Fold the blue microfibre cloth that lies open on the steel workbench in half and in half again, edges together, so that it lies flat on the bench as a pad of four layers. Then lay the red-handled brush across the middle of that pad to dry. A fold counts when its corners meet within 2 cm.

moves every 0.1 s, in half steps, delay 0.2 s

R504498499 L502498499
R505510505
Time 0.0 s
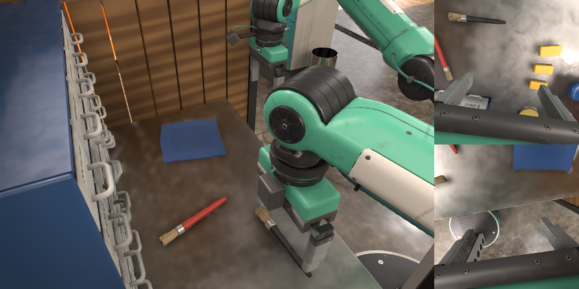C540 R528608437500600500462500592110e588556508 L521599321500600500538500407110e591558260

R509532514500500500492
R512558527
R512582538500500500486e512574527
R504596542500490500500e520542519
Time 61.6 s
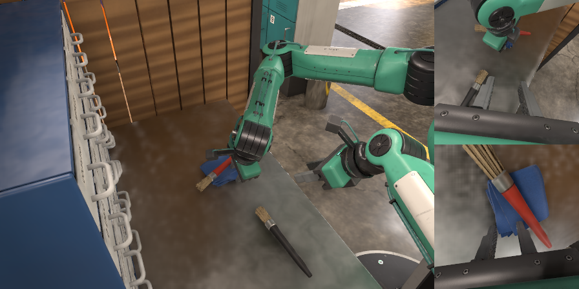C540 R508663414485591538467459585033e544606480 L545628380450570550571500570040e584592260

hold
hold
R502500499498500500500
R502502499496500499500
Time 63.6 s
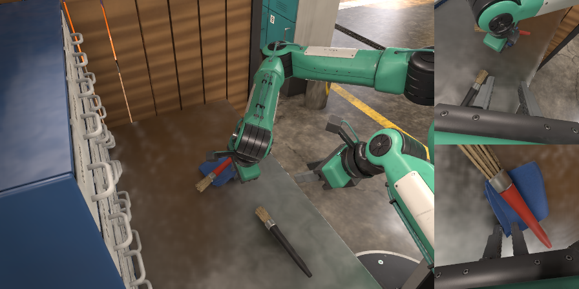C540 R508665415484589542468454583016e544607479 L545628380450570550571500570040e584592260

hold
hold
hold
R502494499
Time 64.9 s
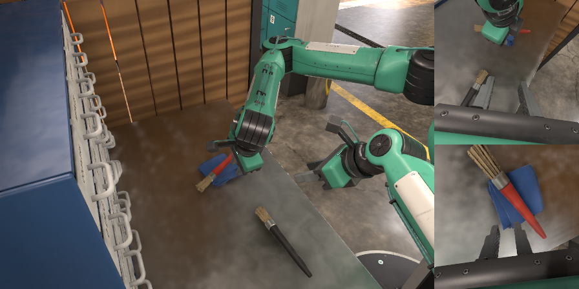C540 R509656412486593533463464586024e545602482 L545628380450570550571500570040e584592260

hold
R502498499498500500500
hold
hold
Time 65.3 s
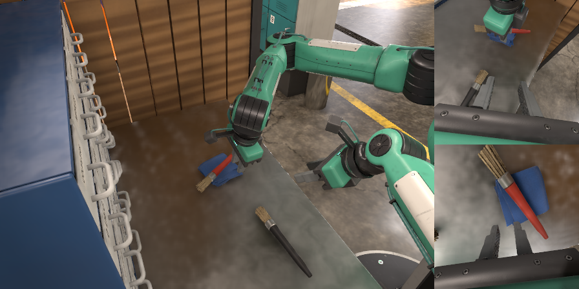C540 R509653410489597522459476588024e547602485 L545628380450570550571500570040e584592260

R502498499493510503500
R504498501485522505500
R505500505476534507500
R507504506470544507500
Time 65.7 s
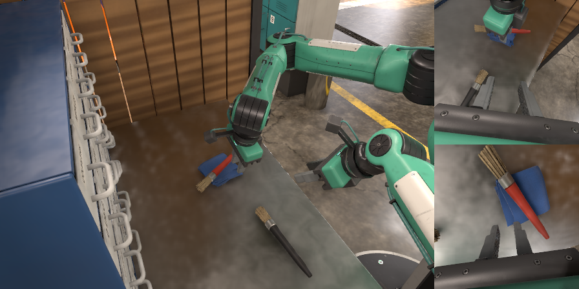C540 R509653410489598519464479591024e549602487 L545628380450570550571500570040e584592260

R508506508468550505500
R510508511467550502500
R510512511467548500500 L502498499
R510514511466548498500
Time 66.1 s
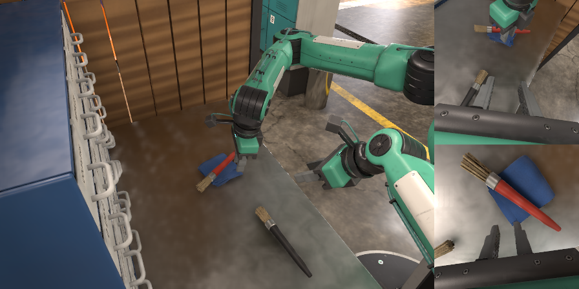C540 R510654412488599503492496600024e555602493 L545628381450570550571500570040e584592260

R508516508466548494500
R508516508469544493500
R505516505479530495500
R504512501488516497500
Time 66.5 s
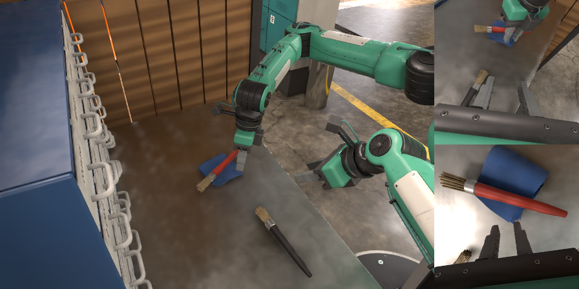C540 R511657414488598483528520594024e566600503 L545628381450570550571500570040e584592260

R502506499
R502500499498502500500
hold
hold
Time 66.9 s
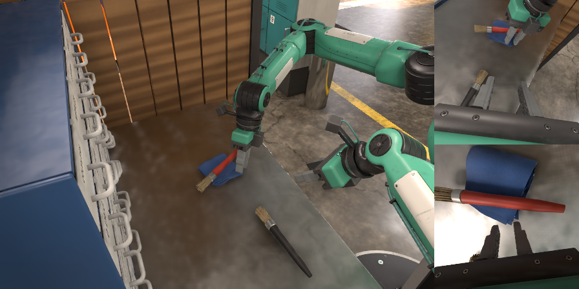C540 R512660415487596474543529586024e570599506 L545628380450570550571500570040e584592260

R503502503
R503508507
R501514506
R501518502
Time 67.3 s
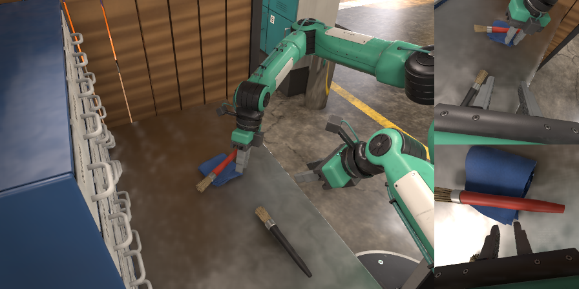C540 R512661415487596474543529585024e571599506 L545628380450570550571500570040e584592260

R500520498
R501518496
R501512496
R503508497
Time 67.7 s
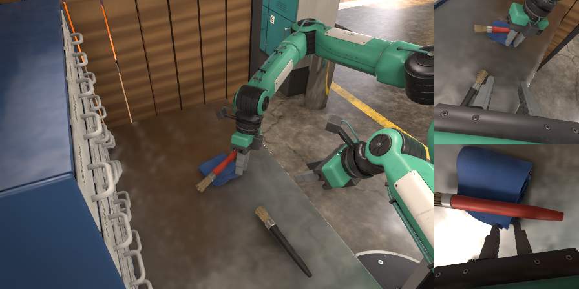C540 R512665416487596474543529585024e570600506 L545628381450570550571500570040e584592260

R503506497
R503504497
R502502499498500500496
R504502499496500501500
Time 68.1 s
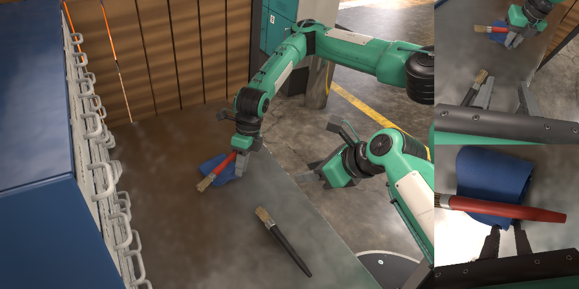C540 R511665416487596474543529586024e570600506 L545628380450570550571500570040e584592260

R506502501493500503497
R505500503491500504500
R505500503488500505497
R505502503488500505500
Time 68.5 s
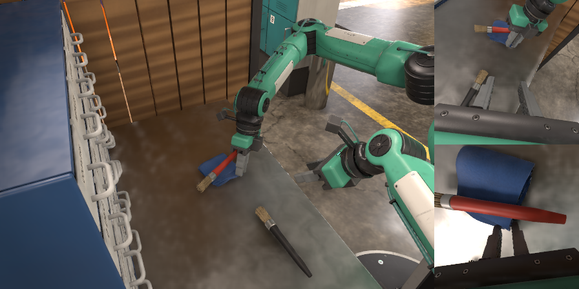C540 R511665416485594470542533584017e572599508 L545628380450570550571500570040e584592260

R505502503491500504500
hold
hold
R504502499
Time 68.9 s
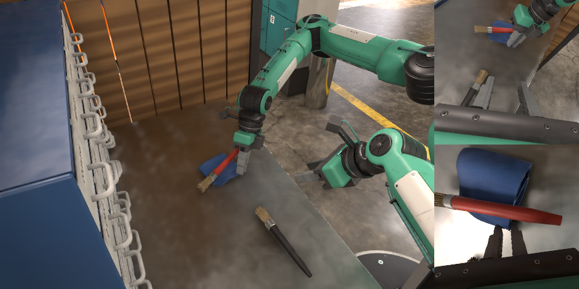C540 R512665417481591463541541582014e576597510 L545628380450570550571500570040e584592260

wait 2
R504494499
R504488499
R505478497
R505466497502498500504
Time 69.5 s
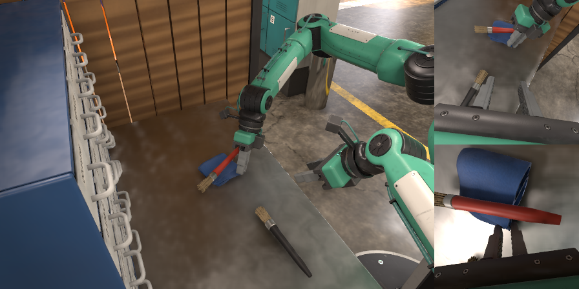C540 R512665417482591464541541582014e576597510 L545628381450570550571500570040e584592260

R499452496510490500500
R491440494519482496506
R486444490528474494500
R481452492532468493506
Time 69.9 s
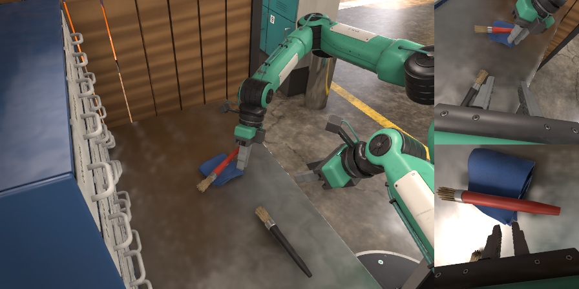C540 R512656416484593467537536586024e573598508 L545628381450570550571500570040e584592260

R483462494531468491500
R488472497529470490500
R494484499522476493500
R499492498514484495500
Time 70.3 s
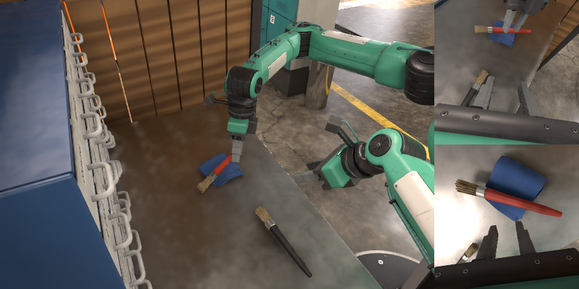C540 R508648415494598484520517596030e562600500 L545628380450570550571500570040e584592260

hold
R502498499502498499500
hold
hold
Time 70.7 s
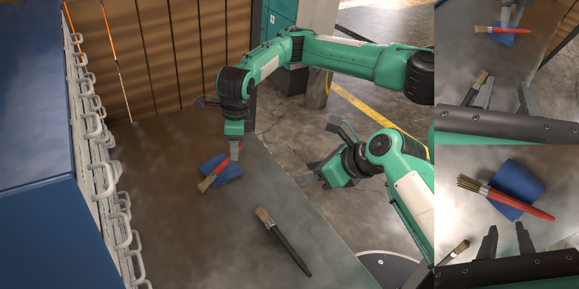C540 R507646414499600494508506600030e556601495 L545628380450570550571500570040e584592260

hold
hold
R504500501
hold
hold
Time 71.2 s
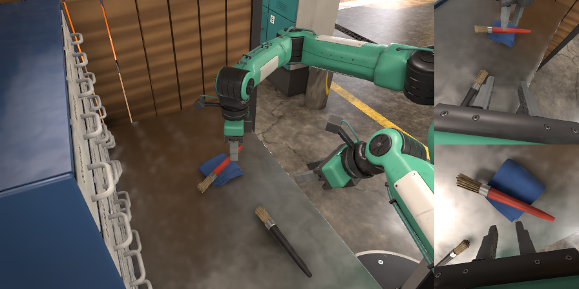C540 R507646414500600495508505600030e556602494 L545628380450570550571500570040e584592260

hold
R504482501500496502504
R507462504501492502514
R516438512504488501500
R524422520504484501511
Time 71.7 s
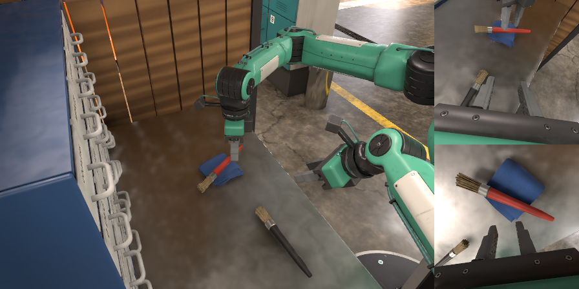C540 R507645415499600495507505600034e556601495 L545628380450570550571500570040e584592260

R532418528502480500500
R537420535502478499505
R538428538504478499500
R535440533504478499500
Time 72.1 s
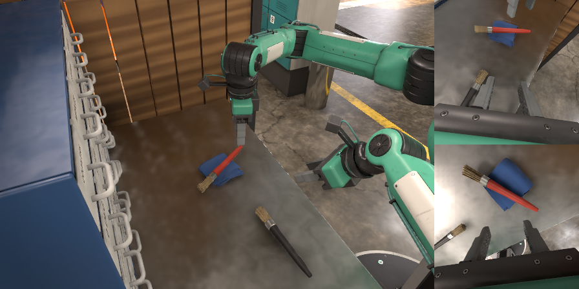C540 R512629420499600497493503600060e560596498 L545628380450570550571500570040e584592260

R524462520504482499500
R513482507504488501500
R506494501502494500500
hold
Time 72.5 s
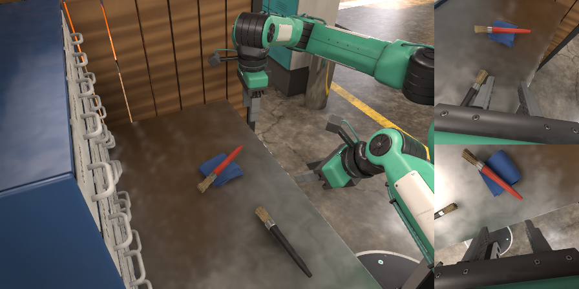C540 R518618426500600499480501598060e562594501 L545628381450570550571500570040e584592260

hold
hold
hold
hold
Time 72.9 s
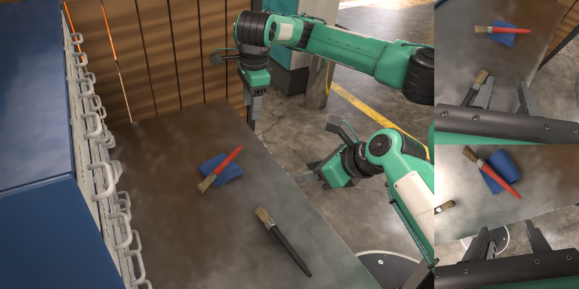C540 R518618426500600500477500597060e562594501 L545628380450570550571500570040e584592260

hold
hold
hold
hold
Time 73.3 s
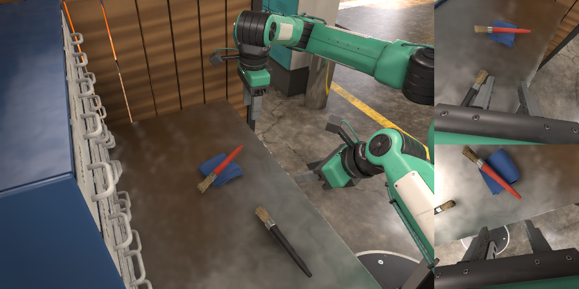C540 R518618426500600500477500597060e562594501 L545628380450570550571500570040e584592260

hold
hold
hold
hold
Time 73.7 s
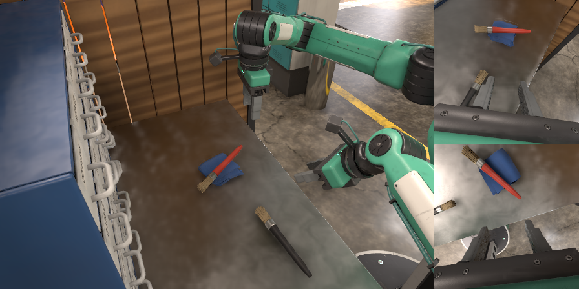C540 R518618426500600500477500597060e562594501 L545628380450570550571500570040e584592260

done
